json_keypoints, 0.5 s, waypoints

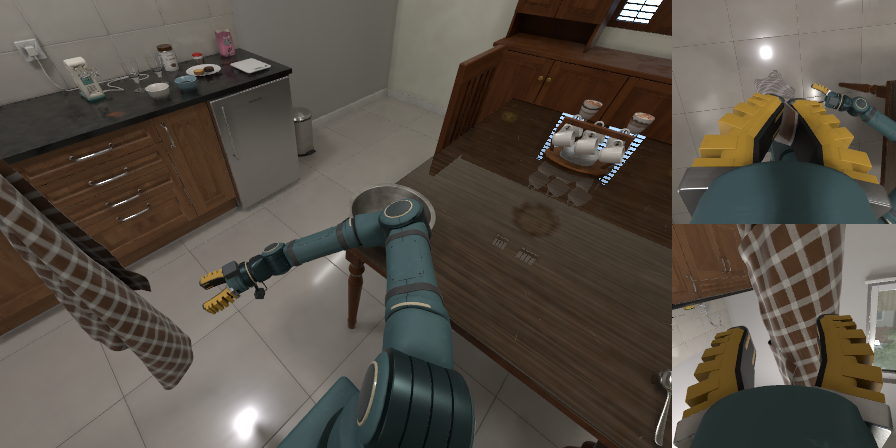R 566 -97 850, 34 91 -24, -93 35 1, 52. L 633 50 1358, 36 -10 -93, -26 -97 1, 0. Head -45 46. Camera 67 -57 1504, 49 -49 -72, -71 -71 0
{"right": {"points": [525.4, -206.3, 878.9, 599.9, -110.0, 849.6, 532.9, -84.6, 850.4]}, "left": {"points": [590.1, 62.0, 1469.7, 630.3, 39.8, 1358.4, 635.5, 59.4, 1358.2]}, "head": [-0.786, 0.802]}

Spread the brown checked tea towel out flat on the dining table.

{"right": {"points": [488.6, -164.6, 956.2, 586.5, -96.9, 922.2, 540.3, -57.4, 922.2]}, "left": {"points": [589.8, 62.0, 1470.0, 630.1, 39.8, 1358.7, 635.3, 59.4, 1358.5]}}
